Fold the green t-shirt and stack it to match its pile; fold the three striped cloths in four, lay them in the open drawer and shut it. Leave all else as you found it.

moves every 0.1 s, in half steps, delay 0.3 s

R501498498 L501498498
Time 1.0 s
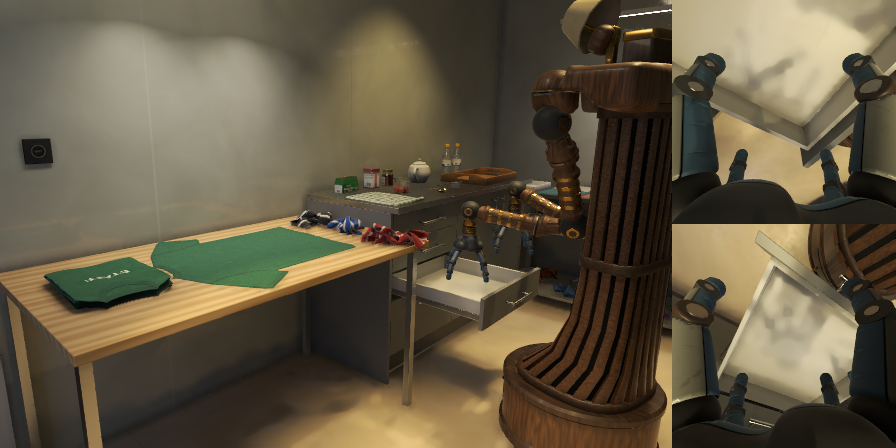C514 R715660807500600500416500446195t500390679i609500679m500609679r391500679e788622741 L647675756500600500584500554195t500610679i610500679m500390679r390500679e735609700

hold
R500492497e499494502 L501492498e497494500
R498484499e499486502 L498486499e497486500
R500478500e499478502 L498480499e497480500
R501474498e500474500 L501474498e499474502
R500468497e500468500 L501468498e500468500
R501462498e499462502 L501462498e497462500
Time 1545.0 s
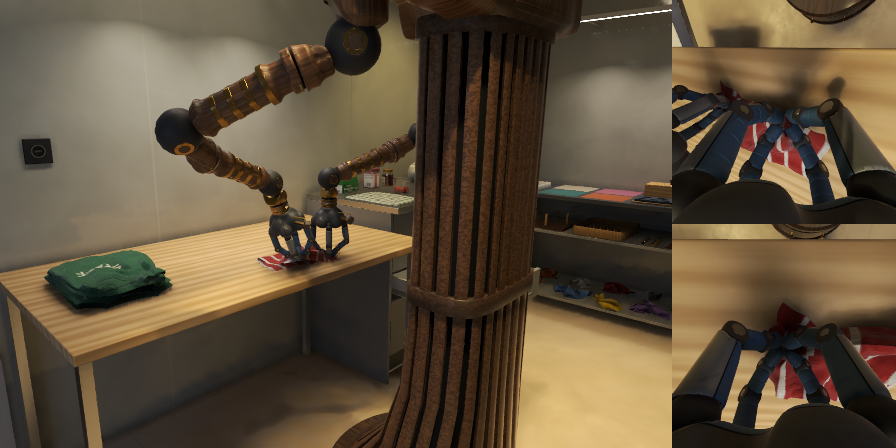C514 R494630675500600500400500499009t500485671i512499670m500514671r488499669e584521711 L468620639528592529505528404010t500516674i513501672m500486673r487501673e409513532

Rt500517489r524501483
Ri474501481m500472480
Rt500518488i474501480r525501482
hold
Ri473501480
Rm500471479
Rr526501481
Ri473501479
Rt500519487
Rm500471478
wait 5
R503492500499500502500 L497492500497500505500
R503480502495500504500 L492486501494500508500
R503476502495500504500 L489484502491500509500
R503476502497500505500 L492484501491500509500
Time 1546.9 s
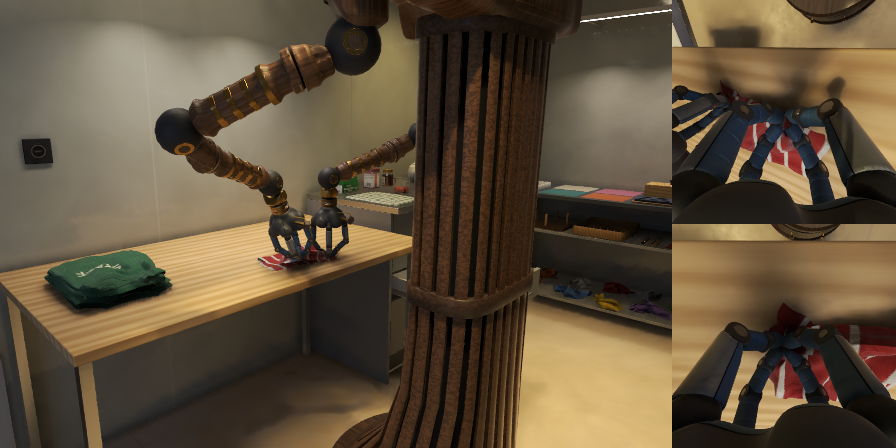C514 R494629675500600500400500499009t500485673i512499672m500513672r489498671e584521711 L468620638528592528505528404010t500516674i513501672m500486673r487501673e409513532

R503476502497500505500 L490486500491500509500
R503474502495500504500 L488486499491500509500
R504472505495500504500 L488484499493500507500
R501470508497500505500 L487482501
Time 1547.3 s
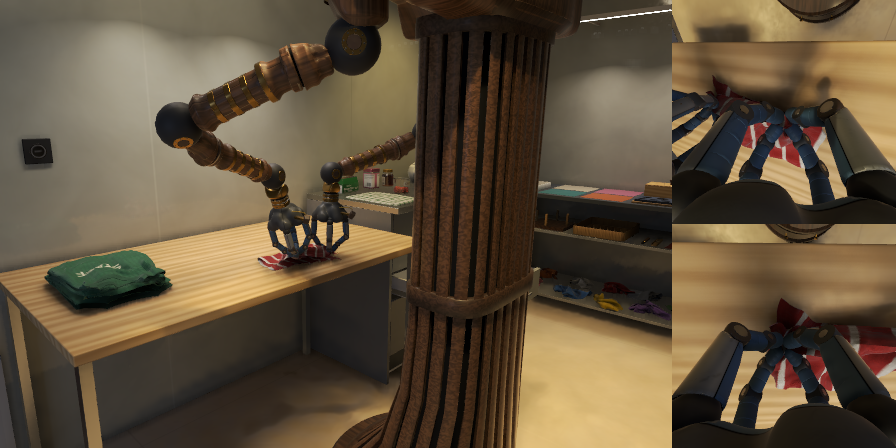C514 R494625675497600497400497499009t500485673i512499672m500513672r489498671e588520712 L466617639523595523504523403010t500516674i513501672m500486673r487501673e407509537

R503470510495500507500i472500478 L487482501498500503500m500531477
R503468510494498505500 L487482498497500505500e494478515
R503468510494500505500 L487482498495500504500
R505470511494500505500e521484508 L484482498495500504500
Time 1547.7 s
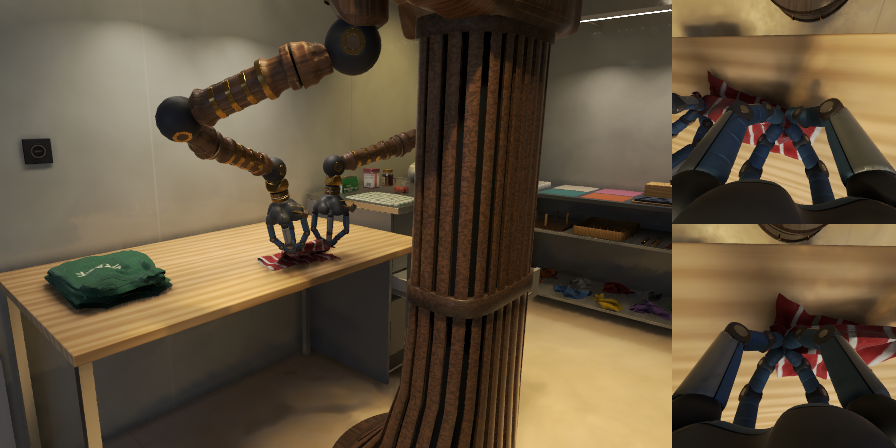C514 R493618676492599493400492499009t500485673i512500672m500514672r489498671e593518714 L463614640518597519503519402010t500516674i513500672m500486673r487501673e406506541

R505468511494500505500e521484508 L482482497497500505500i470500477
R505470511495500507500t500519487e521488505 L483484496
R506482509 L489490495498500503500
Rt500519487m499470477r526501480 L492496494
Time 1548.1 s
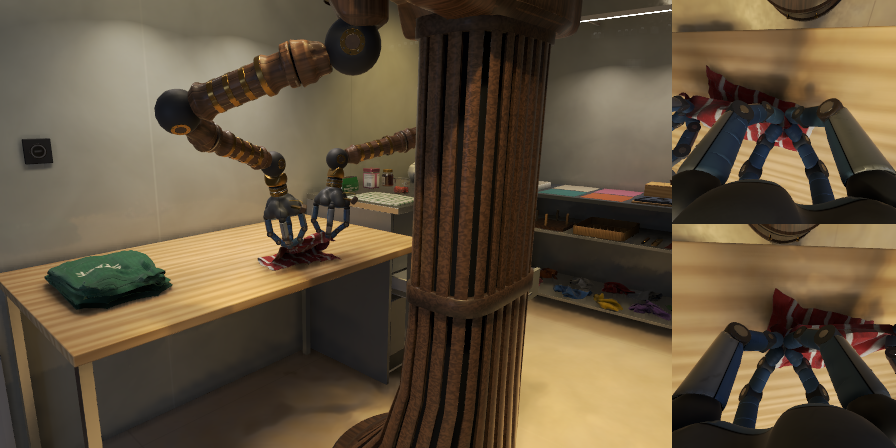C514 R493611677488598487401487499009t500485673i512500672m501514672r489499670e598515715 L461610641516597516502516401010t500516674i513500672m501486673r487500673e405501544

hold
Rm499469477
R505496506t500519487i471499477 L493498493
R501486506502500501500 L491488499
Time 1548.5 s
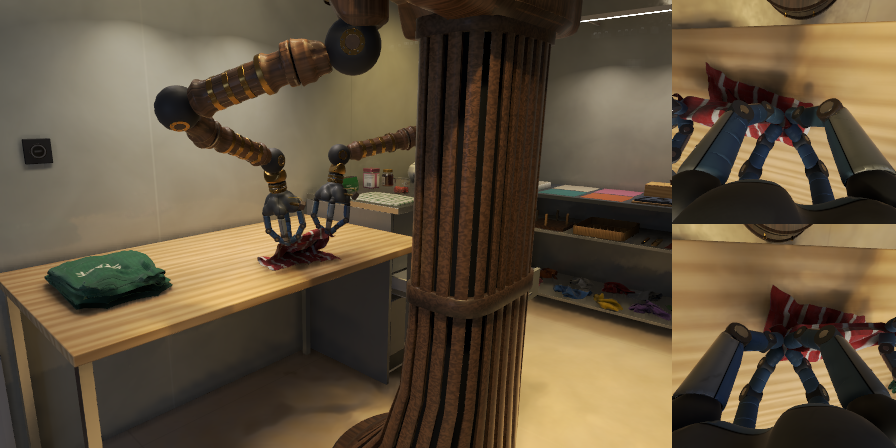C514 R493608677485598485401485500009t500486673i513501672m501514673r489499670e600514716 L459608641514598515502515401010t500515674i513501672m501486673r487500673e405499545

R494476505503500502500r527501480 L488478506500498503500
R491470506 L489472512502498504500
R489468505503500502500 L490470515504500505500
R488464506505502503500t500520486i471500477 L487464511504500505500
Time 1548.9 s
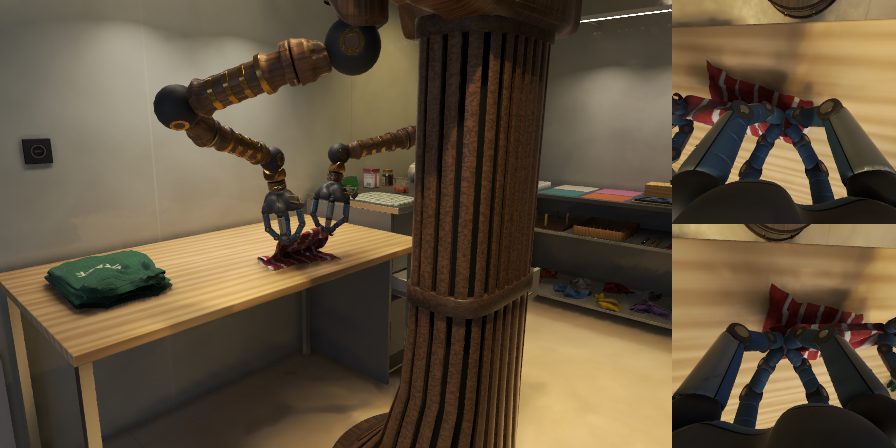C514 R492606677484598486401484500009t500486673i513500672m501514673r489499671e600514716 L459606642514598515502515401010t500515674i513501672m501486673r487500673e404499545

R487456508507502505500 L485458507504498505500e493474500
R487452508505500506500 L484454506504498505500e491468499
R487454508504500505500 L485454507505500503500e492470497
R487454508504500505500 L484454508507500505500
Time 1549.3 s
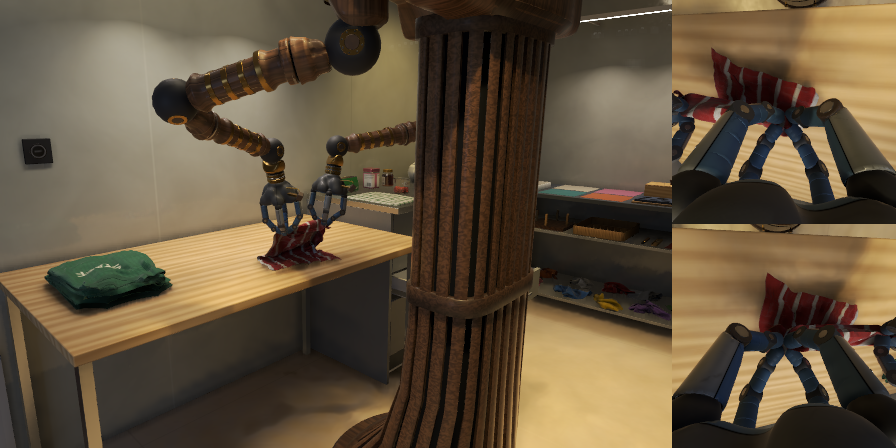C514 R489599679482598489402482500008t500486673i512500672m500514673r489499671e599511717 L456599645511598518502518402010t500516674i513501672m501486673r487501673e403495545

R484454508507500505500 L485454507505500506500
R484454508507502505500e486474510 L485454507504500505500
R487454508504502505500 L485456507505498503500
R487456508504500505500 L487458505505498503500
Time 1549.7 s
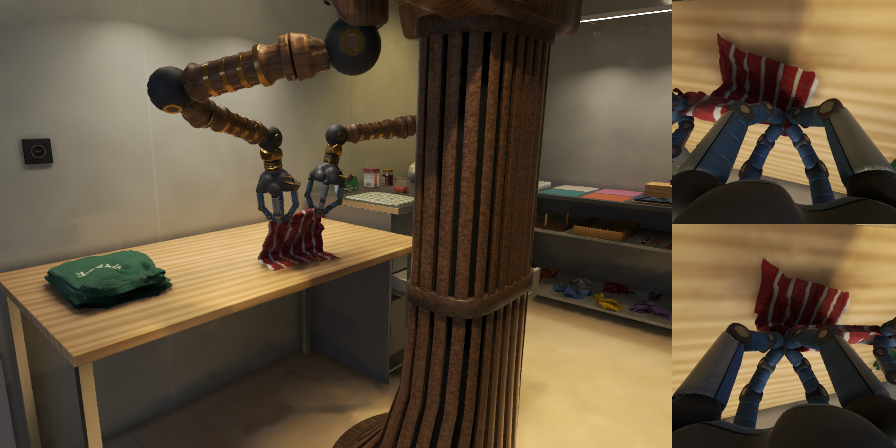C514 R485589681478597492402478500008t500486673i512500672m500514673r489499671e599507719 L452589647507597522502522402010t500516674i513501672m501486673r487501673e402489544

R488458506505500506500 L487458505505500506500
R488458506505500506500 L485460507505500506500e496472499
R487460508505500503500 L487462505504500505500e496472499
R487460508505502503500 L487460505504500505500e497476498
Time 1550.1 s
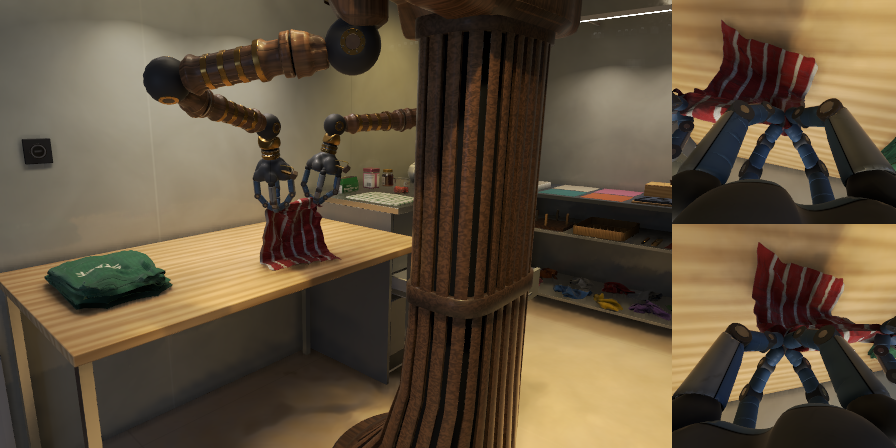C514 R482580683475597495403475499008t500486673i512500672m500514673r489499671e597501721 L449580649504597525502525403010t500516674i513501672m501486673r487501673e400483543

R487460508505502506500 L485460507505498503500e498478499
R488460506505500506500 L487460505507498505500
R489462505504500505500 L489462505505500506500
R493476503 L493476503
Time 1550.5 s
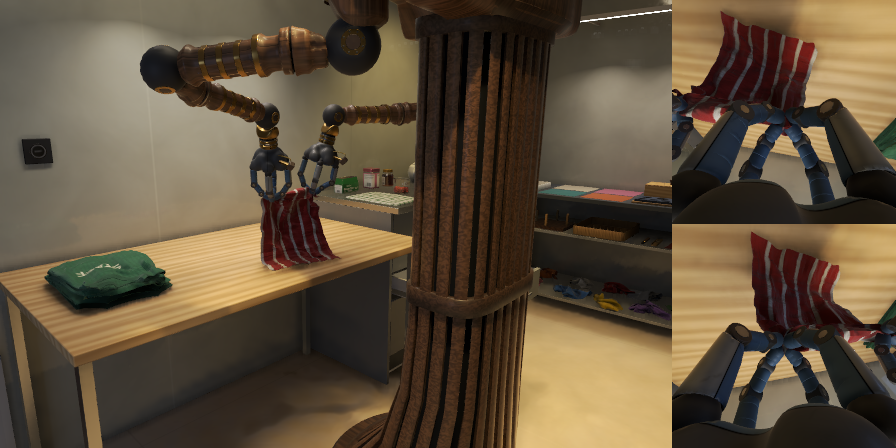C514 R478570685471596500404471499008t500486673i512500673m500514673r489499671e596497722 L445570651500596529501529404010t500516674i513501672m501486673r487501673e399477541

R500492500502500501500
hold
hold
hold
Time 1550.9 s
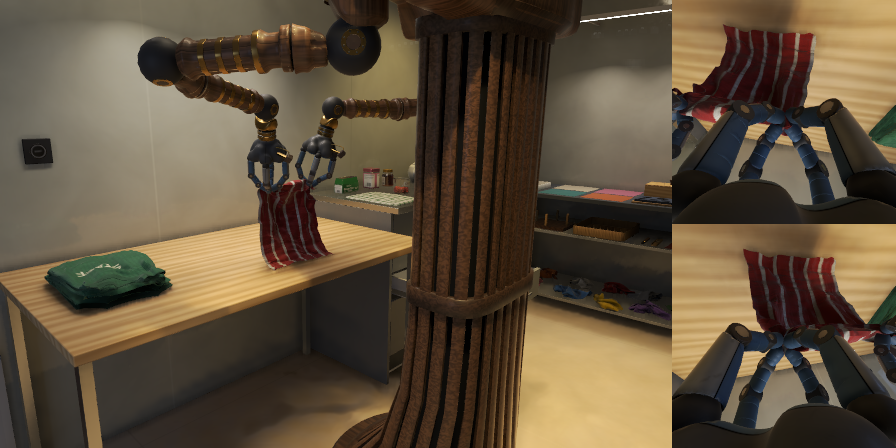C514 R476564686469595502405469498008t500486673i512500673m500514673r489499671e595494723 L443564653497595531500531405010t500516674i513501672m501486673r487501673e399473540

hold
hold
hold
hold
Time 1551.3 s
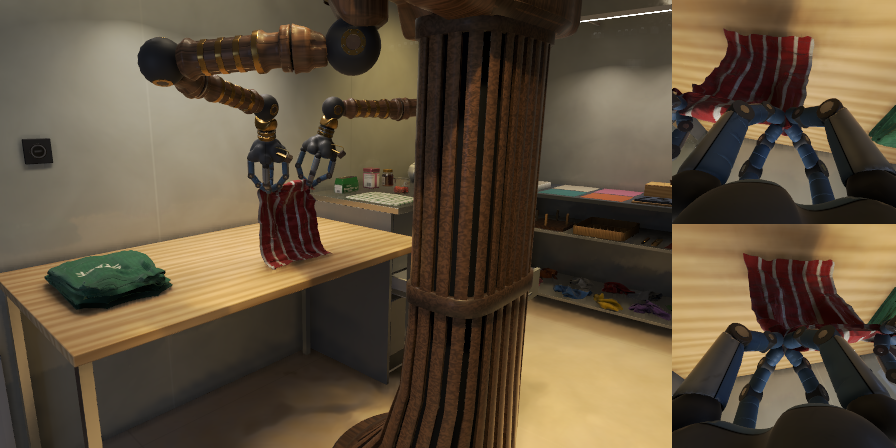C514 R476564686468595502405468498008t500486673i512500673m500514673r489499671e595494723 L443564653497595531500531405010t500516674i513501672m501486673r487501673e399473540

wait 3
R500500500 L498500499
R492510511498500499500e490498500 L490510510498500499500
R482522522497500498500 L481522521497500498500
R476528527497500498500 L477528525498500496500
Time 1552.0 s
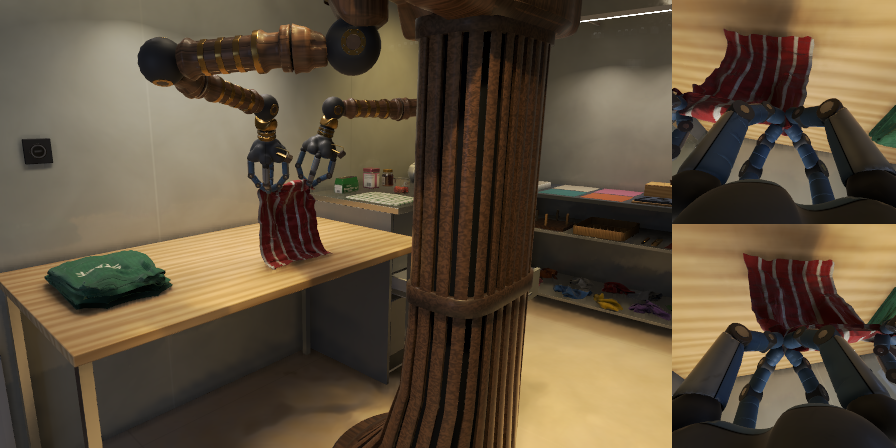C514 R476564686468595502405468498008t500486673i512500673m500514673r489499671e595494723 L443564653497595531500531405010t500516674i513501672m501486673r487501673e399473540

R476528527498500496500 L476528527498500496500
R477526525498500496500 L477528525497500498500e504514525
R478526524497500498500 L478526524497500498500e506514529
R478526524497498498500 L477524525497500498500e506514526
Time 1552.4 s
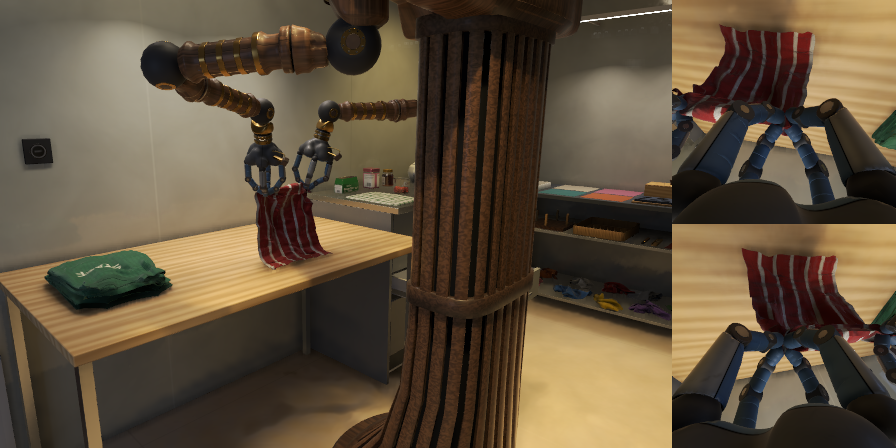C514 R472569691470595501405470499008t500486673i512500673m500514673r489499671e592495722 L439569657499595530501530405010t500516674i513501672m501486673r487501673e399475543

R478524524i471500477 L478524524498500499500
R487514515498500499500 L488516514498500499500
R498504503
hold
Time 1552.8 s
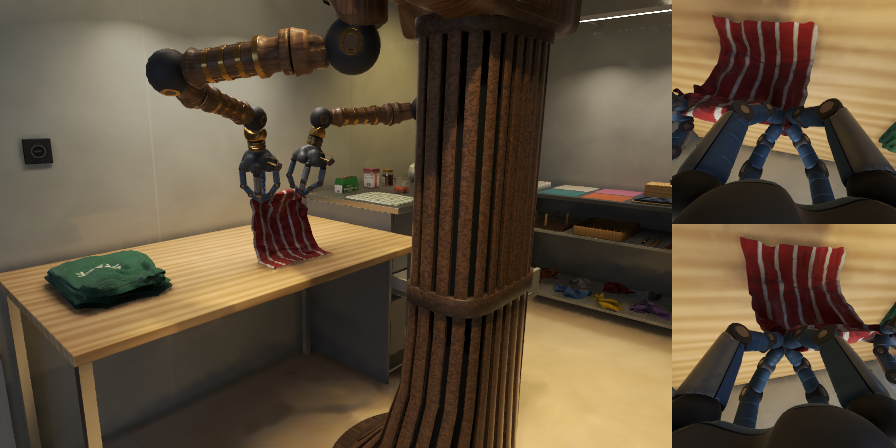C514 R466575696473596498404473499008t500486673i512500673m500514673r489499671e587497722 L434575663501596527501527404010t500516674i513501672m501486673r487501673e401478548

hold
hold
hold
R502498494 L501500496 B502499500
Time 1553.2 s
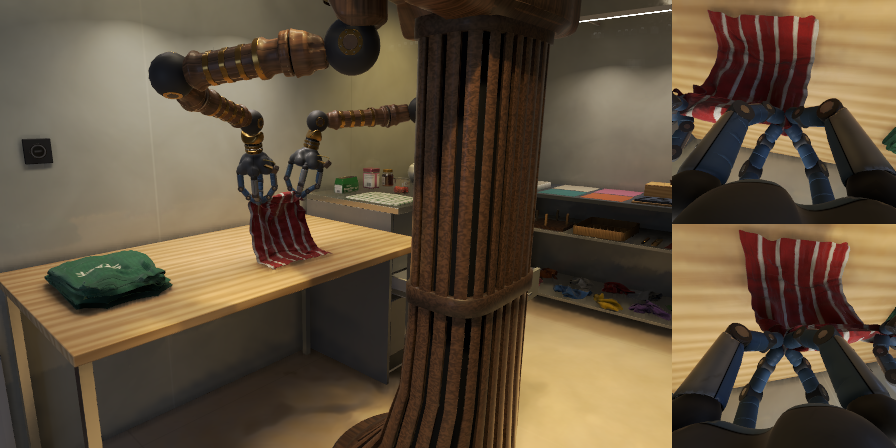C514 R465577698474596497404474499008t500486673i512500673m500514673r489499671e585498721 L432577665502596526501526404010t500516674i513501672m501486673r487501673e401480550

R504498491 L503500490 B504498500
R506498487 L505498486 B506496501
R507500483 L507498483 B507495501
R508500479 L508498479 B509494501
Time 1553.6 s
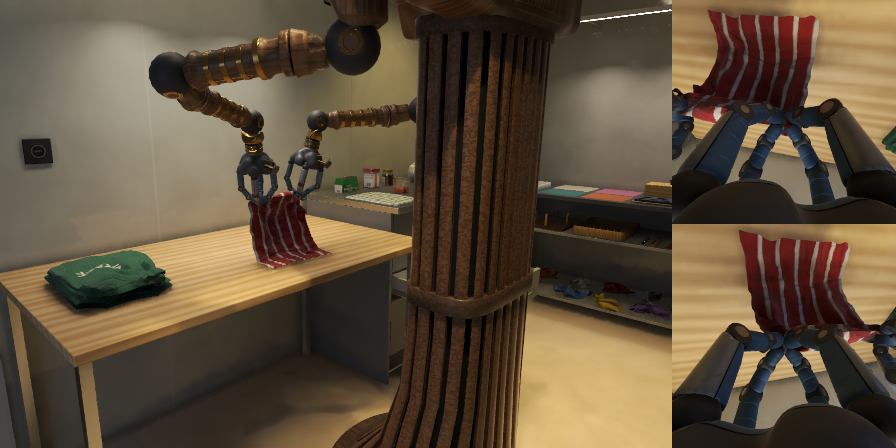C514 R465577698473596497404473499008t500486673i512500673m500514673r489499671e585498721 L432577665502596526501526404010t500516674i513501672m501486673r487501673e401480550

R509498477e497498500 L507498476 B511493501
R511498474 L507498473500502500500 B512493501
R510498473 L510500473 B512493501
R509498470500502500500 L511500471 B512492501
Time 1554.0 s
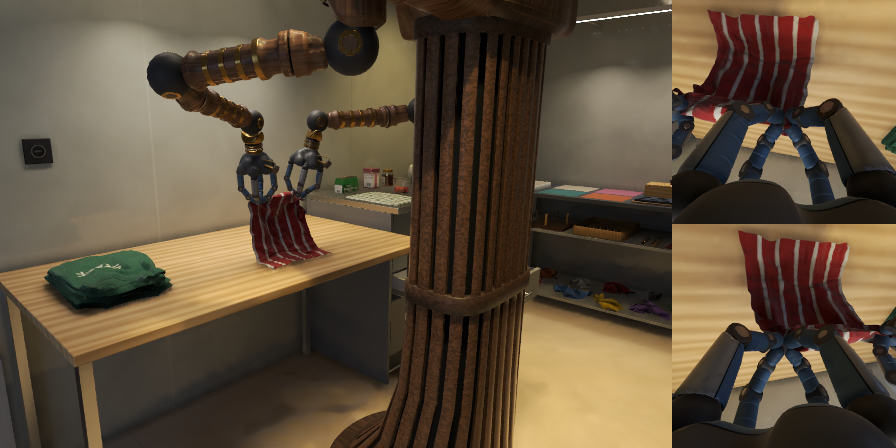C514 R465577698473596497404473499008t500486673i512500673m500514673r489499671e584499725 L432577665502596527502527404010t500516674i513501672m501486673r487501673e400480550

R509498470 L509498470e497496483 B512492501
R510498473 L510498473e497494483 B512492501
R511498474 L509498474e499500484 B512492501
R510498475 L507498476e499502484 B511493501
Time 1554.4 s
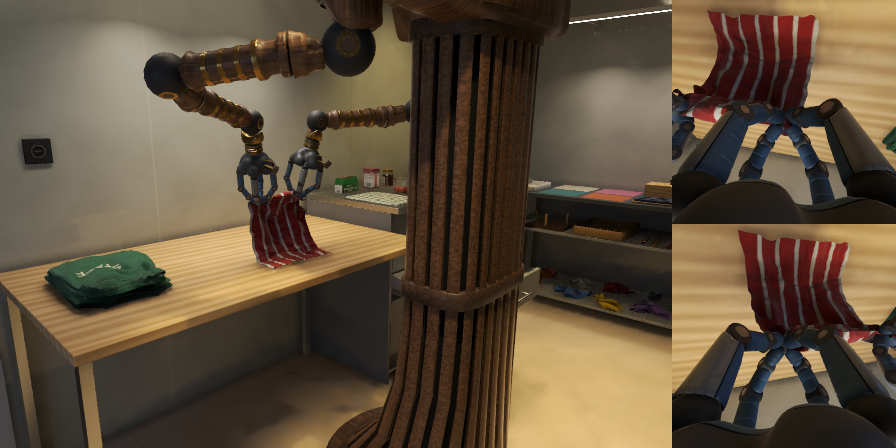C514 R464577698473596497404473499008t500486673i512500673m500514673r489499671e582499731 L432577665502596527501527404010t500516674i513501672m501486673r487501673e398480551

R508498479 L506500477e498498486 B510494501
R507498480 L505500479 B508495500
R506498485 L504498483 B506496500
R505498489 L504498488 B505497500
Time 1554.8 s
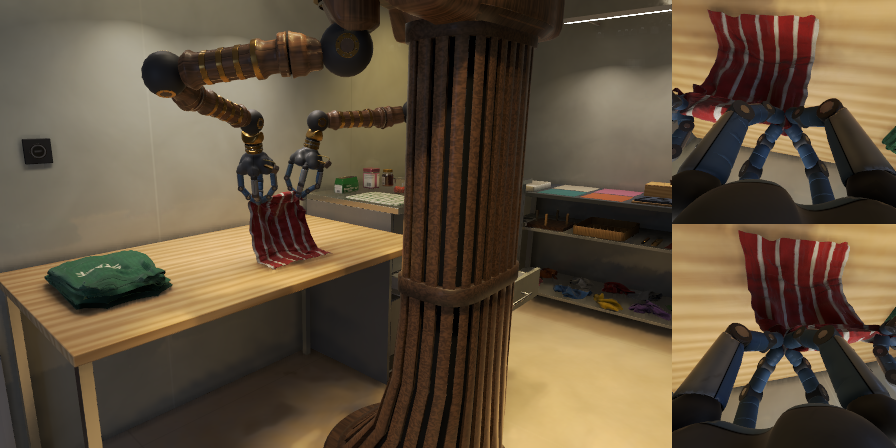C514 R465577698473596497404473499008t500486673i512500673m500514673r489499671e581500737 L432577665502596527501527404010t500516674i513501672m501486673r487501673e396479552

R505498493 L504498491
R502498497
hold
hold
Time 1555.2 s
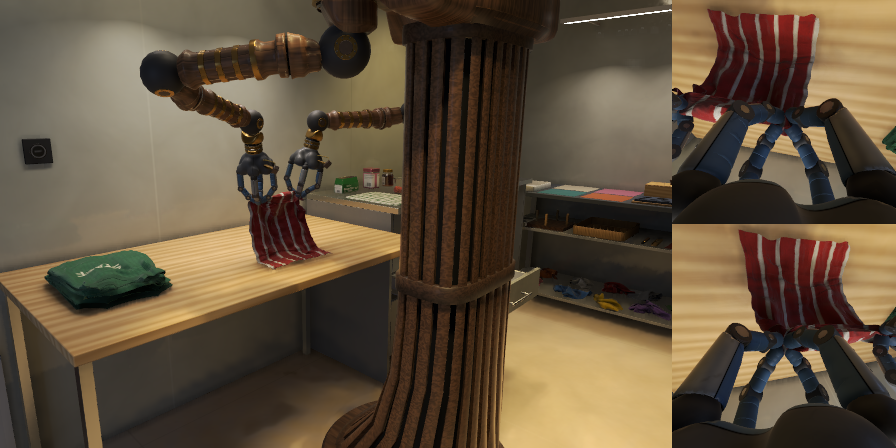C514 R464577698473596497404473499008t500486673i512500673m500514673r489499671e579501740 L432577665502596527502527404010t500516674i513501672m501486673r487501673e395478553

hold
hold
hold
hold
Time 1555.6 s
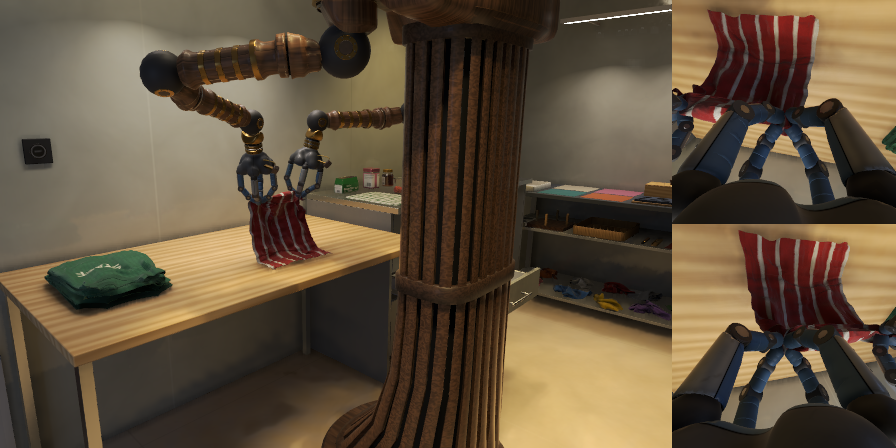C514 R465577698473596497404473499008t500486673i512500673m500514673r489499671e579501741 L432577665502596527502527404010t500516674i513501672m501486673r487501673e395478553

hold
R491510509498500499500 L491510509498500499500
R482524519 L482524519
R478530524498500499500 L477530523498500499500
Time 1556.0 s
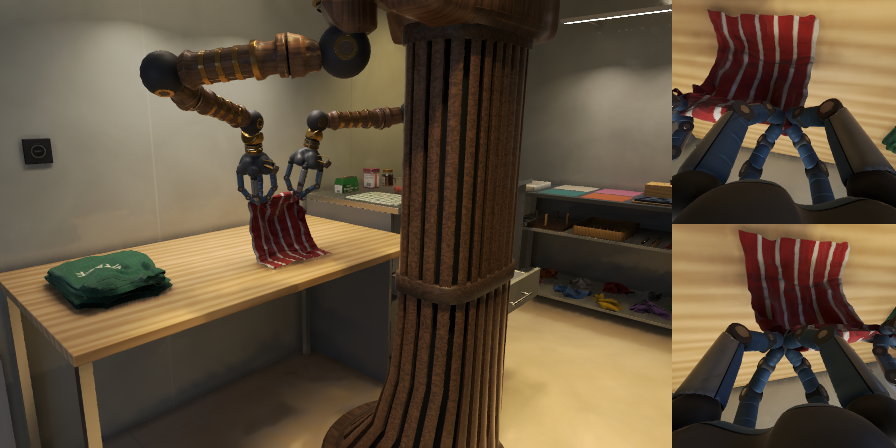C514 R464577698473596497404473499008t500486673i512500673m500514673r489499671e579501740 L432577665502596527502526404010t500516674i513501672m501486673r487501673e395478553

R478528524497500498500 L477528523498500496500
R477526523 L477526523
R479526522498500499500 L477524523498500499500e505514528
R479526522498500499500 L478526521498500499500e505512531
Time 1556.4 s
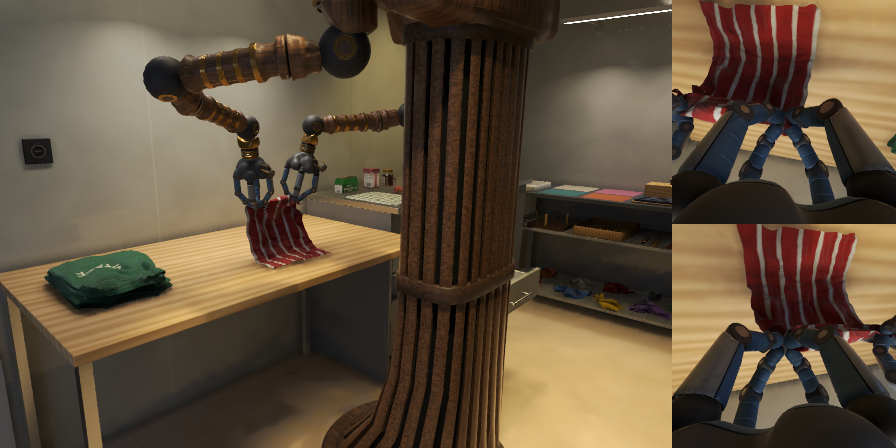C514 R460582703475597496403475499008t500486673i512500673m500514673r489499671e577503740 L428582669503597525502525403010t500516674i513501672m501486673r487501673e395481556

R478526524498500499500 L478526521498500499500
R478526524498500499500e471504492 L478526521498500499500
R478526524498500499500 L477526523498500499500
R479526522 L479526522
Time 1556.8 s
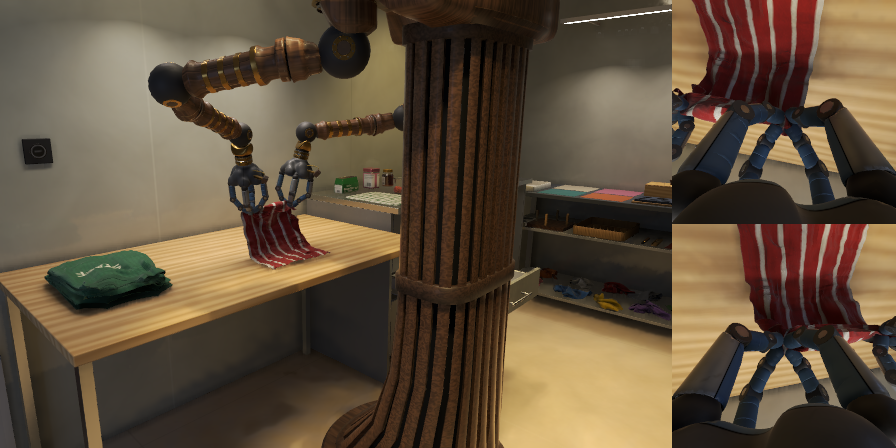C514 R455589708477597493403477500008t500486673i512500673m500514673r489499671e572505738 L422589674506597523502523403010t500516674i513501672m501486673r487501673e396485561

R481524521 L481524521500500500500
R481522521 L481522521
R482522522 L481524521
R481522523 L479524519
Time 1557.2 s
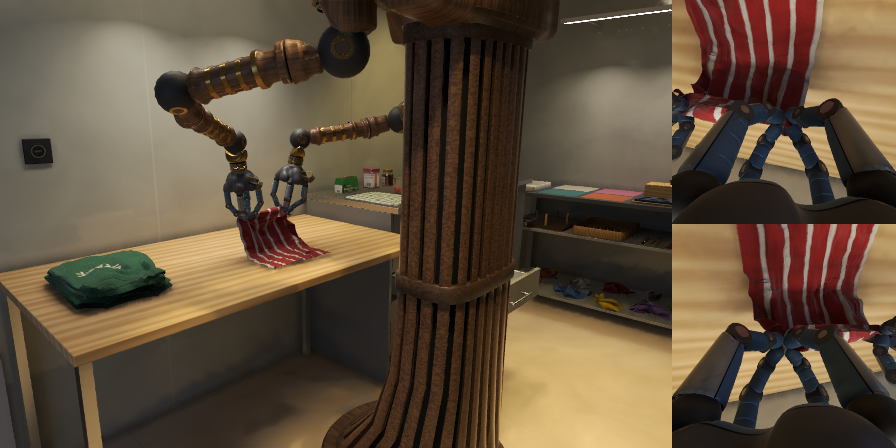C514 R450595713478597492402478500008t500486673i512500673m500514673r489499671e567507736 L417595680507597522502522402010t500516674i513501672m501486673r487501673e398489567

R479524522 L479522519
R479524522 L479524519e511516530
R481524521e468504490 L481524521e511516533
R481522521 L479522522e514520532
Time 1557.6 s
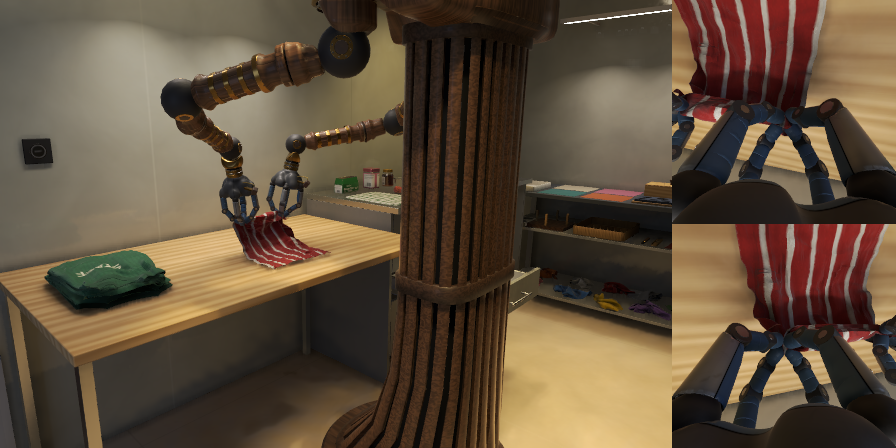C514 R445601718478597492402478500008t500486673i512500673m500514673r489499671e563509734 L412601685507597522502522402010t500516674i513501672m501486673r487501673e400493571

R481522523 L478522521e515520530
R481522521 L481524521
R483522520 L483522517
R490512510 L490512510
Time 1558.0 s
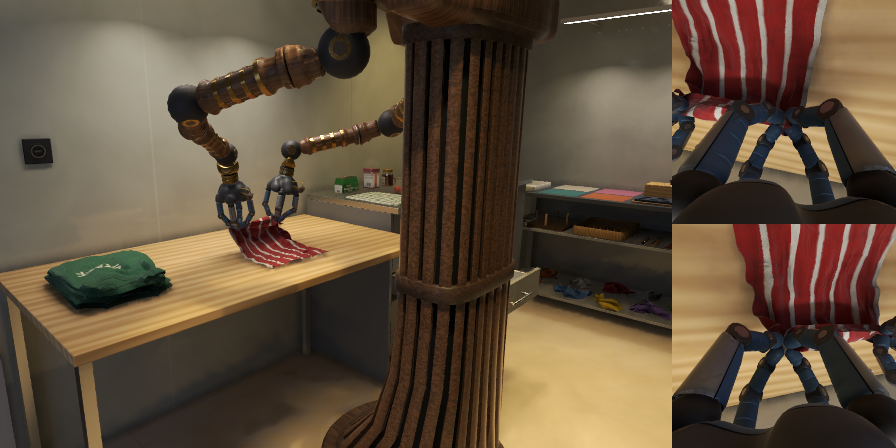C514 R439607723478597492402478500008t500486673i512500673m500514673r489499671e557511732 L407606690507597522502522402010t500516674i513501672m501486673r487501673e402497577

hold
hold
hold
R503498500
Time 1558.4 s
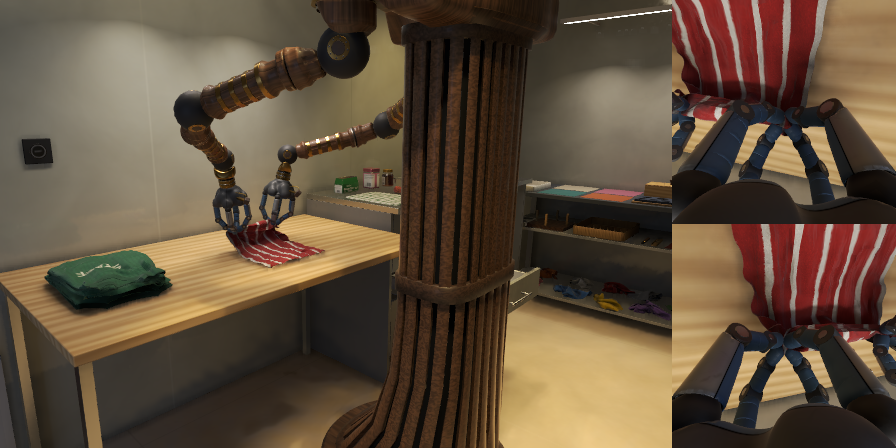C514 R436611727478597492402478500008t500486673i512500673m500514673r489499671e553513729 L404611693507597522502522402010t500516674i513501672m501486673r487501673e404500582

hold
hold
R504498498498500499500 L502498497
R513492489496498495500 L511492488495500497500
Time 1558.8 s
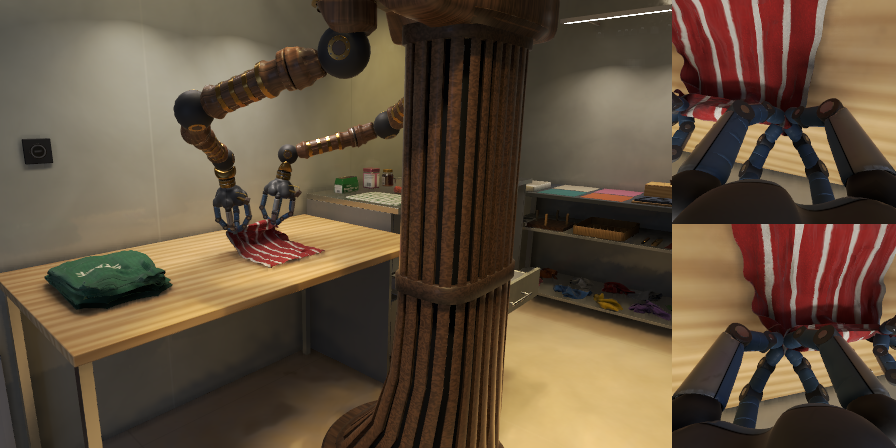C514 R436611727478597492403478500008t500486673i512500673m500514673r489499671e553512729 L404610693507597522502522402010t500516674i513501672m501486673r487501673e404500581

R519486479491498491500 L519486479491502491500
R523484477490498490500 L525484476491502489500
R526486477490498490500 L525486476488502489500
R526486477488498489500 L525486476488502489500e504496512
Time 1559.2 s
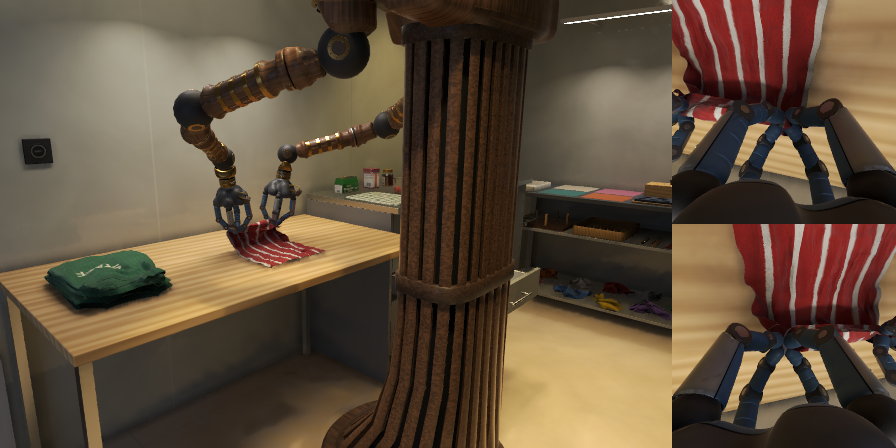C514 R438610725480598490402480500008t500486673i512500673m500514673r489499671e553512729 L405610692509598520502519402010t500516674i513501672m501486673r487501673e404500581

R526486477489498487500 L525486476490502490500e502494511
R526490477491498489500 L525490476490502490500e503500507
R526496474491500491500 L526496474491500491500e503506507
R527496475491500491500 L526496474491500491500
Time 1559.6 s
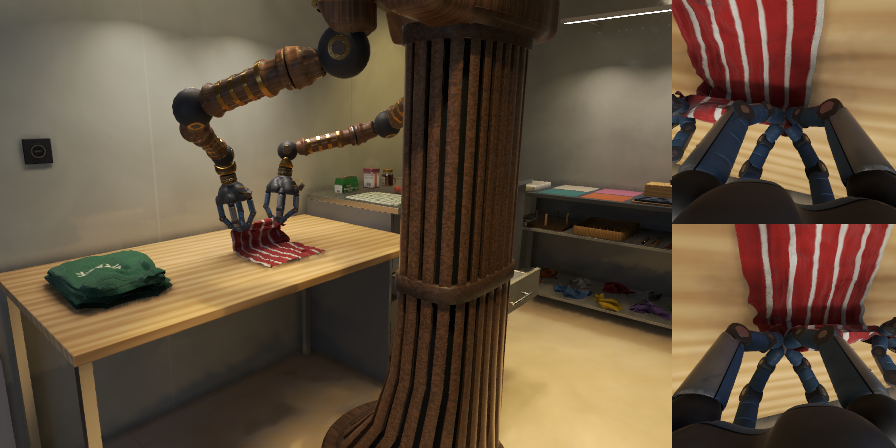C514 R443607720488598482401488500008t500486673i512500673m500514673r489499671e553512730 L411607686517598512502512401010t500516674i513501672m501486673r487501673e404499581

R527496475491498491500 L526496474491502491500
R527498475493498493500e498500499 L527498475491502491500
R527498475493498493500m500469476e496500499 L526498474491502491500
R527496475491498491500e495502497 L526496474491502491500
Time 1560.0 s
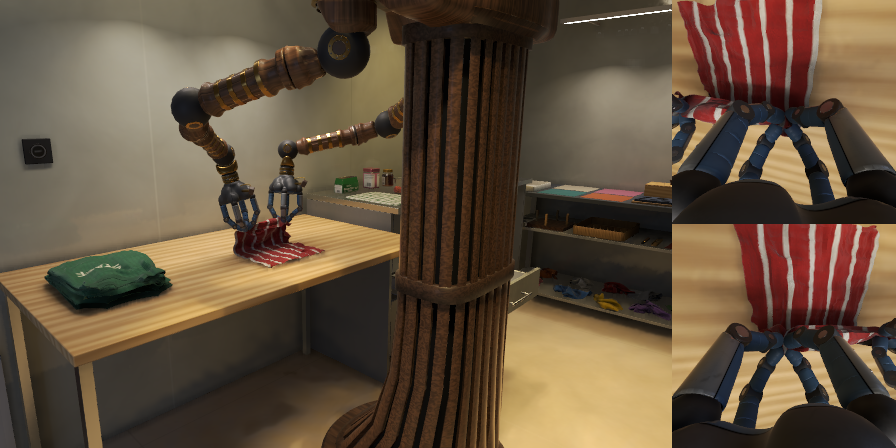C514 R448606715495597476400494500008t500486673i512500672m500514673r489499671e554512730 L416606681523597506502506400010t500516674i513501672m501486673r487501673e403498580

R527498472491500491500 L526498474493500493500
R526502474495500494500 L526502474495500494500
R526508477495498497500 L526508474495502497500
R525508479495498497500 L525510476495502497500e503508500
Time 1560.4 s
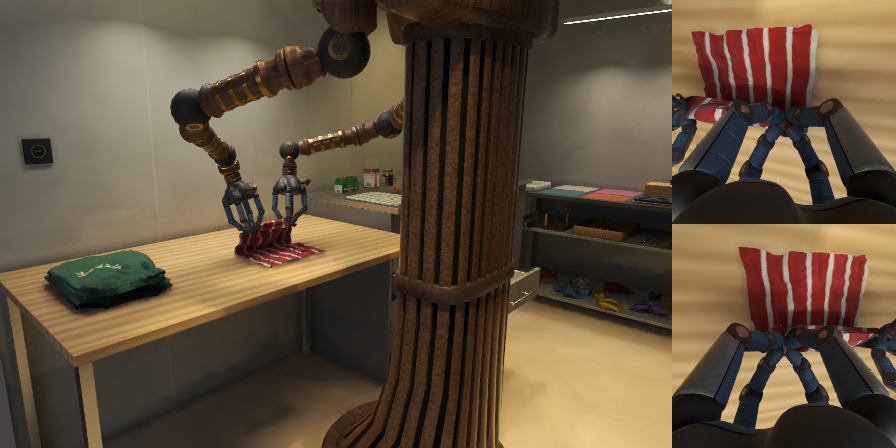C514 R455606709501595470400501498008t500486673i512500672m500514673r489499671e555512731 L422606675530595499501499400010t500516674i513501672m501486673r487501673e403499578

R526508477 L525510476e501508498
R526510477498500496500 L525508476497500498500e502508494
R525510476496500495500 L526510474496500495500e503510495
R525510476495500497500 L523510475496500495500
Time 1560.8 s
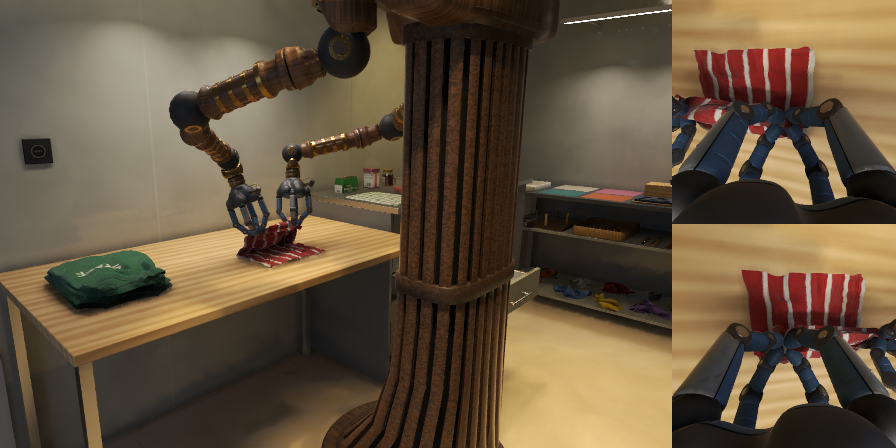C514 R460607703504594467400504498008t500486673i512500672m500514673r489499671e558514730 L428608670533594496500496400010t500516674i513501672m501486673r487501673e403501576

R523508477497500498500 L521508478497500498500
R516504487 L515504486
hold
hold
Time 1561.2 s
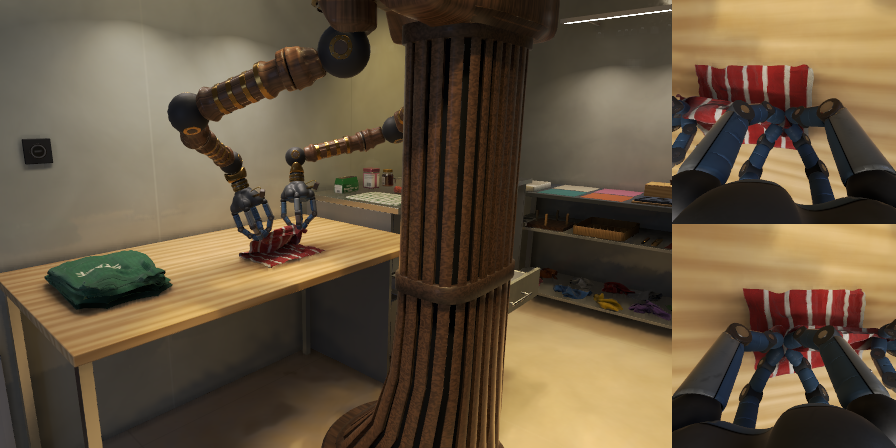C514 R466610698507593464400506498008t500486673i512500672m500514673r489499671e561517730 L433610665536593494500493400010t500516674i513501672m501486673r487501673e403502573

hold
hold
R509508494504500501500 L509508494501500506500
R515518489510500503500 L517520490503500510500
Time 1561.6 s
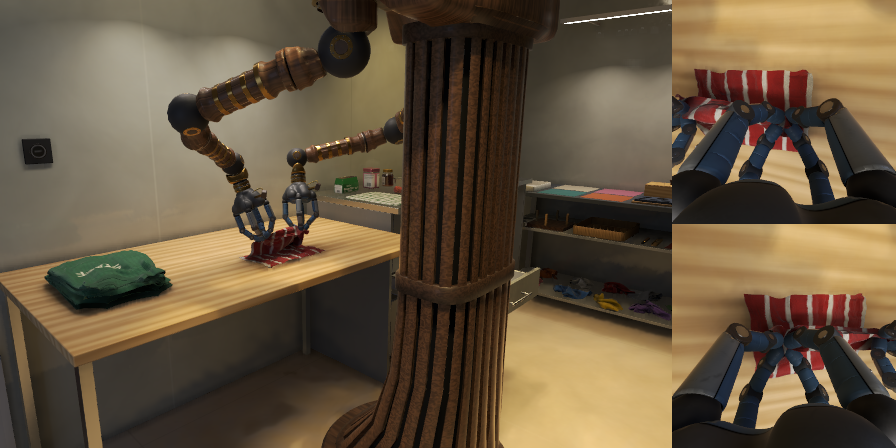C514 R467611697507593464400507497008t500486673i512500672m500514673r489499671e563518730 L434611664536593493500493400010t500516674i513501672m501486673r487501673e403503572

R518522488514500505500e510502503 L518522488505500513500
R517522490513500506500i471500477e509500504 L517520490505500513500
R516522487512500504500 L519522491505500513500
R515522489512500504500 L519522491504500512500
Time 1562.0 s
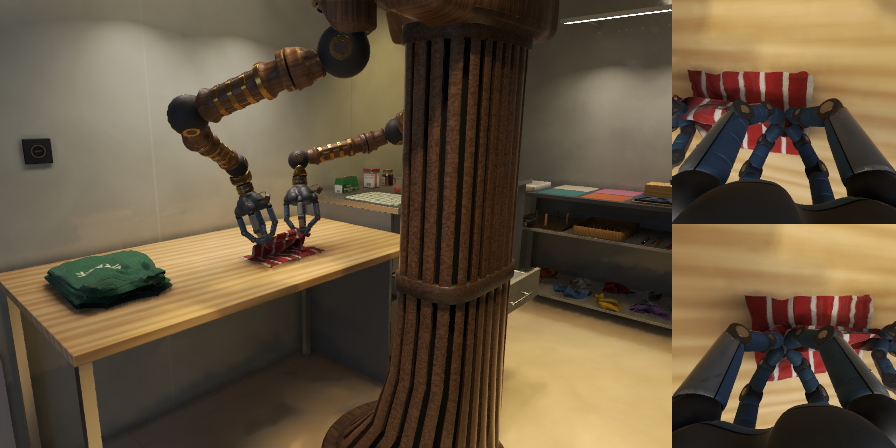C514 R468614696506595469400506498008t500486673i512500672m500514673r489499671e564518730 L436614663532595495501494400010t500516674i513501672m501486673r487501673e403503572

R514520490515500503500 L514520490502500514500
R513518492516500502500 L512518494500500517500e504494522
R511516491516500499500 L512518494498500516500e505492531
R511516491516500499500 L512518494498500516500
